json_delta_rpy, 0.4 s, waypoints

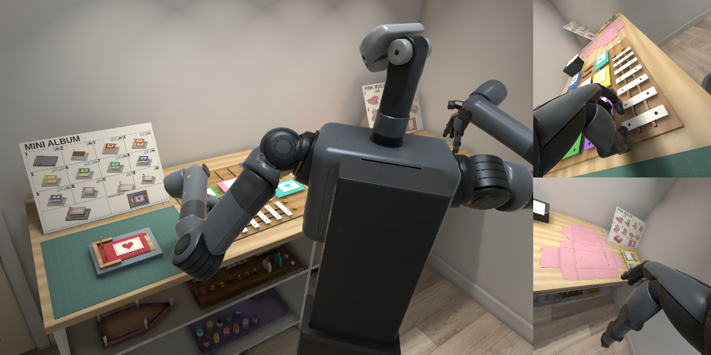R 538 -282 338, 0 0 -100, 100 0 0, 96, tips 17 -13 122, 29 106 123, 6 107 125, -18 107 121. L 252 464 31, -1 0 -100, -84 54 1, 12, tips 18 -27 107, 26 -66 109, 6 -44 75, -13 -40 67. Base. Camera -700 115 847, 84 15 -52, 21 -97 7

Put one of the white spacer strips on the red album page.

{"right": {"position": {"x": 0.3, "y": 0.1, "z": -0.4}, "rotation": {"roll": -0.1, "pitch": 0.0, "yaw": 0.0}}, "left": {"position": {"x": 0.7, "y": 1.0, "z": -16.7}, "rotation": {"roll": -0.3, "pitch": -0.4, "yaw": -0.5}, "grip": 0.13, "thumb": {"thumb_x": -0.1, "thumb_y": 0.3, "thumb_z": 0.0}, "index": {"index_x": 0.2, "index_y": 0.9, "index_z": -0.2}, "middle": {"middle_x": 0.0, "middle_y": 0.0, "middle_z": 0.1}, "ring": {"ring_x": -0.4, "ring_y": -0.2, "ring_z": -0.4}}}
